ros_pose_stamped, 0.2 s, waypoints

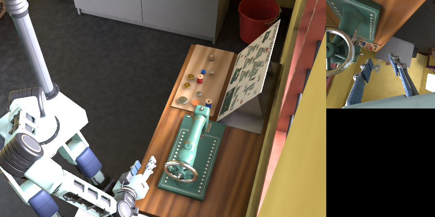R 397 157 167, -37 82 -44, -67 -56 -48, 52. Base. Camera 982 -387 1547, -40 45 -80, 76 65 -2
pose: {position: {x: 0.3969, y: 0.1565, z: 0.1673}, orientation: {x: -0.814, y: 0.240, z: 0.346, w: 0.400}}
gripper: {position: 0.0518}
base: {forward: 0.0000, left: 0.0000, turn_left: 0.000}

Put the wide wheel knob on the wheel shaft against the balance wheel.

pose: {position: {x: 0.3692, y: 0.2031, z: 0.1623}, orientation: {x: -0.853, y: 0.237, z: 0.305, w: 0.350}}
base: {forward: 0.0000, left: 0.0001, turn_left: 0.000}
